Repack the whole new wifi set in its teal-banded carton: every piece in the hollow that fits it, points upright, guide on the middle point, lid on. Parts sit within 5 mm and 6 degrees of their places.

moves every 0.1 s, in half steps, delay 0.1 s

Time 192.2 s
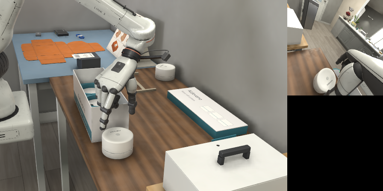C524 R483630495499600500438499422084t521495677i521638678m509562605r486557594l469555585e408519523

hold
R500500500
hold
hold
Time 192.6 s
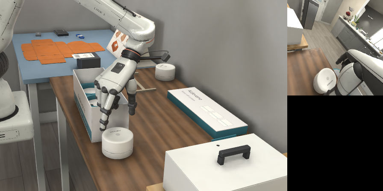C524 R483631495499600500438499422084t521495677i521638678m509562605r486557594l469555585e408519523

hold
R498520498
R498542498
R498556498
R500556500500498498500
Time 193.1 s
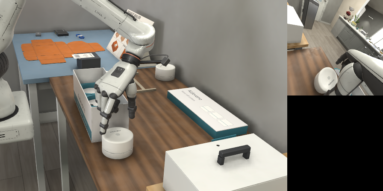C524 R483637495499600500438499422084t521495677i521638678m509562605r486557594l469555585e412521523

R498548500
R498538500
R498528500
R498522500
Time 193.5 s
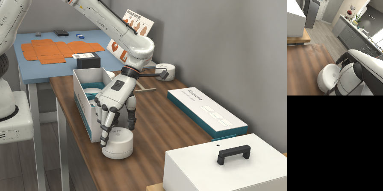C524 R483647495500600500438500421084t521495677i521638678m509562605r486557594l469555585e416523523

R498510500
hold
hold
Rt500502500i500498500
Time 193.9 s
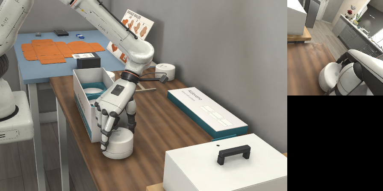C524 R483649495500600500439500421084t521495677i521638678m509562605r486557594l469555585e417524523

Rt500508500i500492500
Rt500511500i500489500
Rt500511500i500489500
Rt500505500i500495500m500500499r500500499l501501499
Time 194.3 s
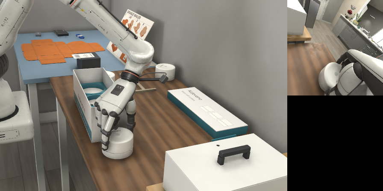C524 R483649495500600500439500421069t521505677i522628678m509562605r486557594l469555585e417524523

Rt500512501i500488501m500500496r500501496l501501497
Rt501522500i501478500m500499495r500500496l501501496
Rt501524500i501476500m500500495r500500496l501501496
Rt501526499i501474499m500500495r500500496l501501496
Rm500500496r500500496
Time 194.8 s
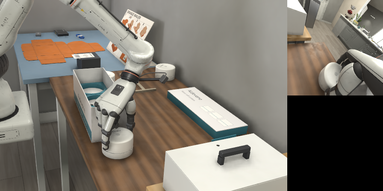C524 R483649495500600500439500421067t521506677i521627678m509562599r486557589l470557580e417524523

Ri502474499m500500496r500501496l500501497
Rm500500496r500501496l500501497
Rm500500496r500501496l500501497
Rm500500496r500501496l500501497
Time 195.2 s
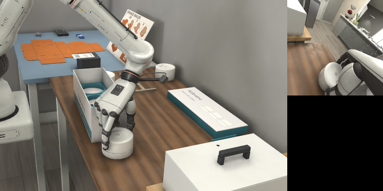C524 R483649495500600500439500421067t521507677i522627678m509562594r486558584l470558576e417524523

hold
R498490500m500501497r499502498l500501498
R498472500
R500446500
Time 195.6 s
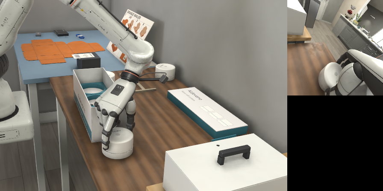C524 R483648495500600500439500421067t521506677i522627678m509563590r486560580l469559573e415523523

R500422500
R498406502
R496396504
R494392508500498500500
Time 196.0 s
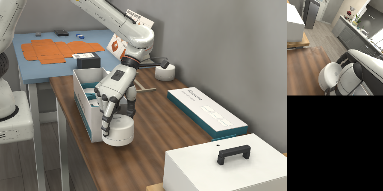C524 R483631496500600500439500421067t521506677i522627678m509563589r486560580l469560573e406518523

R496390510
R490396524498494502500
R481410546496490502500
R473436572494486500500
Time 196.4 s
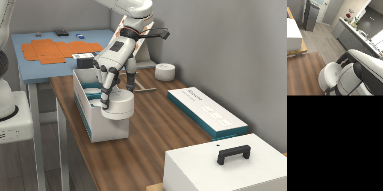C524 R481609499500600500441500419067t521506677i522627678m509563589r486560580l469560573e396515524

R465466592492482500500
R461494602492480500500
R461510604494480500500
R467520584496482500500
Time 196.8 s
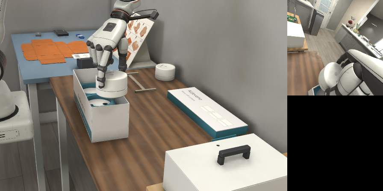C524 R474603519502600494453495412067t521506677i522627678m509563589r486560580l469560573e388513528

R477526556498488500500
R488524528500494500500
R494516514
R496506506
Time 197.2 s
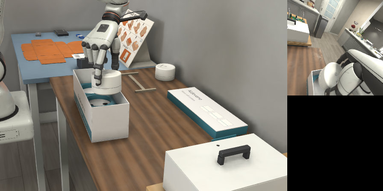C524 R470608530503600491460493409067t521506677i522627678m509563589r486560580l469560573e388513530

hold
R498498500
hold
hold
hold
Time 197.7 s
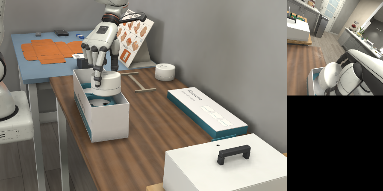C524 R470609531503600492460494409067t521506677i522627678m509563589r486560580l469560573e388513530

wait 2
R498522496
R496550496502500500500
R496570496
R498574498
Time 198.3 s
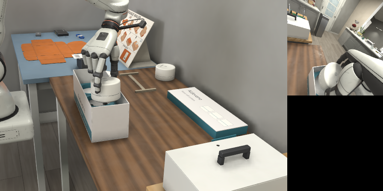C524 R470619530502600492460494409067t521506677i522627678m509563589r486560580l469560573e391513531

R498562498
R498540500
R498526500
R498518500
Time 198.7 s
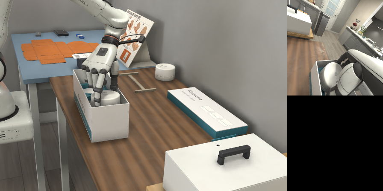C524 R470630530502600492460494409067t521506677i522627678m509563589r486560580l469560573e395515533

R498508502
R496502504
R496500502504500500500
R498502498508500502500
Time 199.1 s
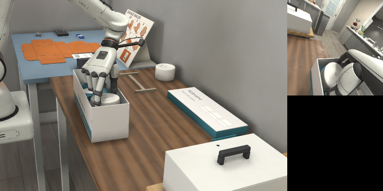C524 R469632531502600493460495409067t521506677i522627678m509563589r486560580l469560573e396515534

R500502494510500504500
R502504492510500504500
R502510492508500502500
R500516494t501519500i500481500m500501500r500501499
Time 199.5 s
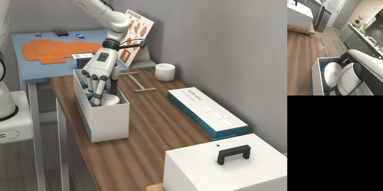C524 R470634530500600500460500408067t521506677i522627678m509563589r486560580l469560573e396515532

Rt500506500i500494500
Rt500499500i500501500m500499500r500499500
Rt500499500i501501500m500499500r500499500
Rt500498500i500501500
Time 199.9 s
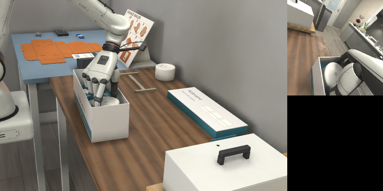C524 R470636530500600500460500408070t521504677i522629678m509563589r486560580l469560573e397515532

Rt500498500i500502500
Rt500497500i500503500
Rt500498500
Ri500502500m500499507r500497504l501498505
Rt500499500m500498510r500498509l500498504
Rm500498510r500499507l501497508
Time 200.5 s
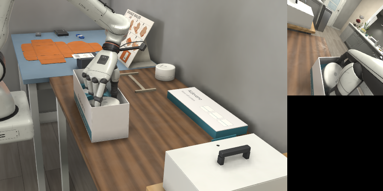C524 R470635530500600500460500408075t521501677i522632678m509562593r486558582l469558575e397515532

Rm500501509r500500504l500499505
Rr500500503l500501504
Rm500501504r500500503l500500502
Rr500500503l501500502
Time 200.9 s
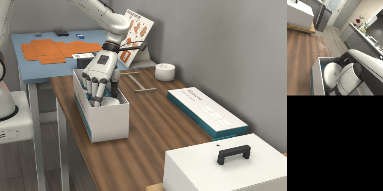C524 R469636530500600500460500408076t521500677i522633678m509562604r486557589l469557582e397515532

Rr500500503
R500484500r500500503l501499502
R498462498
R498438498
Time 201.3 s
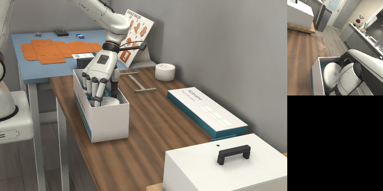C524 R470633530500600500460500408076t521500677i522633678m509562605r486557593l470556584e395515532

R498422502502498500500t500497500i500503500
R498422522500486500500t500495500i500506500
R493438546500474502500
R491464574500460502500
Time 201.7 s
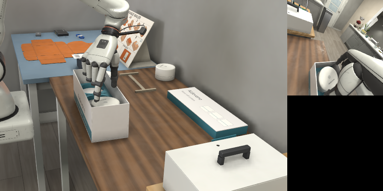C524 R469618533500600501467501406082t521496677i522638678m509562605r486557594l470556585e387512530

R489488594498446500500t500499500
R487500602498440500500
R487500604500440500500
R487500604502440500500
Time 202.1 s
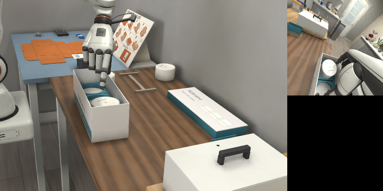C524 R467615553499600499506499400084t521495677i522639678m509562605r486557594l470556585e382512532

R487500602504440500500
R489500600504440500500
R489500602504440500500
R487500604504440500500
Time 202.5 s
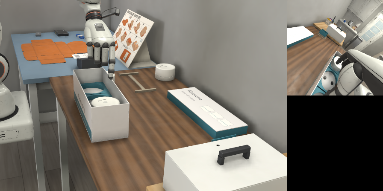C524 R465615575499600499549499413084t521495677i522639678m509562605r486557594l470556585e379512533

R487502600504442500500
R489508602504440500500
R489514602504440500500
R489520600504442498500
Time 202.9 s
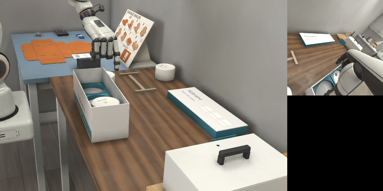C524 R463617598499600498582500442084t521495677i522639678m509562605r486557594l470556585e379512536

R489524598504444498500
R487530596504442500500
R487534596504442500500
R489536590504448500500
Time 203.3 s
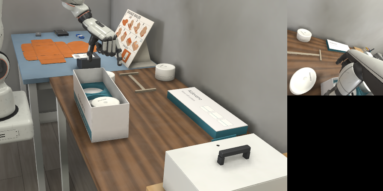C524 R460623619500600498598500482084t521495677i522639678m509562605r486557594l470556585e381513542

R491536582504452500500
R493530564506462500500
R496518540506476500500
R496510522504484500500
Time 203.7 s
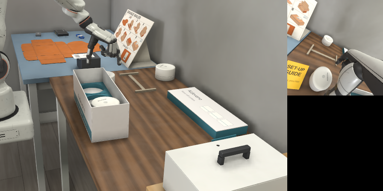C524 R459630635500600498599500513084t521495677i522639678m509562605r486557594l470556585e383515548

R498504510
R498502502
R500500500502500500500
hold
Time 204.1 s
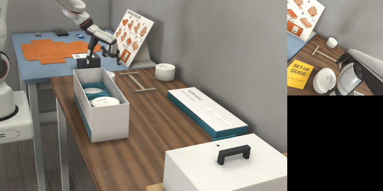C524 R458631638500600499598500518084t521495677i522639678m509562605r486557594l470556585e384515548

hold
hold
R498520498
R498542498
R498556500
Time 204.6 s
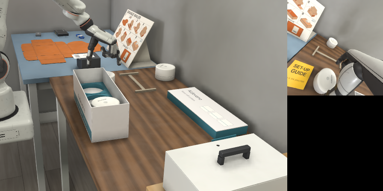C524 R458634638500600499598500518084t521495677i522639678m509562605r486557594l470556585e385516550

R500554500502500500500
R500548498
R500538498
R498528498
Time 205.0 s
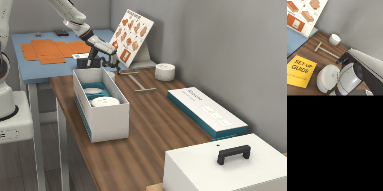C524 R459646638500600499598500518084t521495677i522639678m509562605r486557594l470556585e388519556

R498520498
R500508498
R500502498
hold
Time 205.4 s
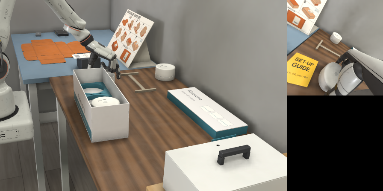C524 R458650638500600500598500518084t521495677i522639678m509562605r486557594l470556585e388520557

Rt500502500i499497500
Rt500508500i499491500
Rt500511500i500488500
Rt500511500i500490500
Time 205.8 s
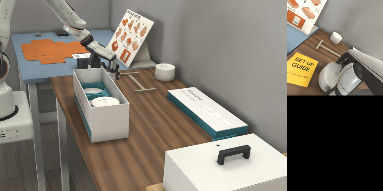C524 R458650638500600500598500518072t521502677i521629678m509562605r486557594l470556585e388520557

Rt500503500i500497500
Rt500510501i500489501m500500497r500500497l500500497
Rt501520501i502479501m500499495r500500496l501500496
Rt501524500i502475500r500500496
Rt501525499i502475499m500500495r500500496l501501496
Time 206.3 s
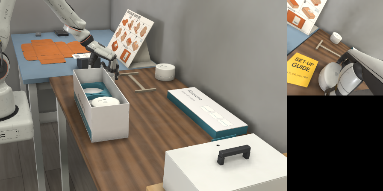C524 R458650638500600500598500518067t521505677i521627679m509561601r486557590l470556581e388520557

Rm500500495r500500496
Rm500500496r500500496l501501497
Rm500500496r500501496l500501497
Rm500500496r500501496l500501497
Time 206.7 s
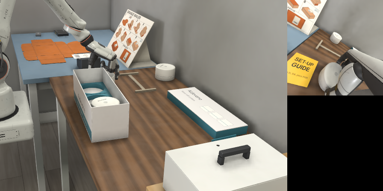C524 R458650638500600500598500518067t522506677i522626678m509561596r486557586l470557577e388520557

R498494498m500500496r499501496l500501497
R498478498m500501497r499501497l500501497
R500458496
R500432496m500502498r500502498l500501498
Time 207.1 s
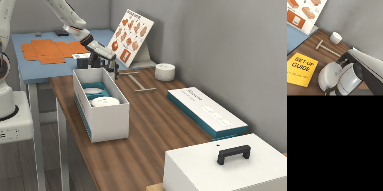C524 R458647638500600500598500518067t522506677i522626678m509562591r486558581l469558573e387519555

R500412496500498500500
R498400492500496500500
R496396484500492500500m500501499r499502499
R494398472500484500500
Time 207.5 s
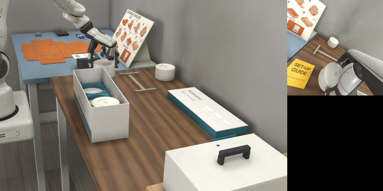C524 R458629637500600500598500520068t522506677i522626678m509563589r486560580l469559572e382514544

R492402458502476500500
R489426438502468500500
R487450426504460498500
R487474426504460500500
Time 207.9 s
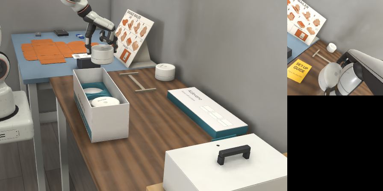C524 R456611627501600501592499540068t522506677i522626678m509564589r485561579l469559572e372510525

R489490436502466500500
R493498446502470500500
R493498452502474500500
R494496458502478500500
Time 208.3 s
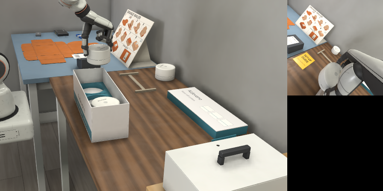C524 R454610614501600504578497562068t522506677i522626678m509564589r485561579l469559572e363511516

R494496460500478500500
R494498460500478502500
R492498460502478502500
R492498458502478502500
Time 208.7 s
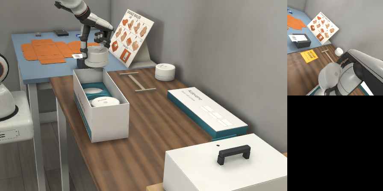C524 R452610606500600506567496574068t522506677i522626678m509564589r485561579l469559572e358512513

R493498456500476502500
R493498452502474500500
R493498450502472500500
R493498456502474502500
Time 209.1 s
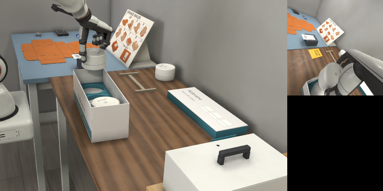C524 R450609596499600508552494585068t522506677i522626678m509564589r485561579l469559572e353512513

R494498466500480502500
R496498478500488502500
R498498488498492502500
R500498494
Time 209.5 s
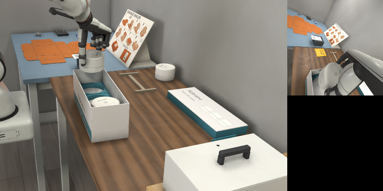C524 R449609590498600509540493591068t522506677i522626678m509564589r485561579l469559572e353512515

R500498496
Rt502525499i501476499
hold
hold
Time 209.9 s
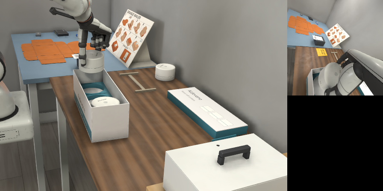C524 R449609590497600508539494592068t522506677i522626678m509564589r485561579l469559572e353512515

hold
hold
R500522498500500502500t501524500i501477500
R502550498
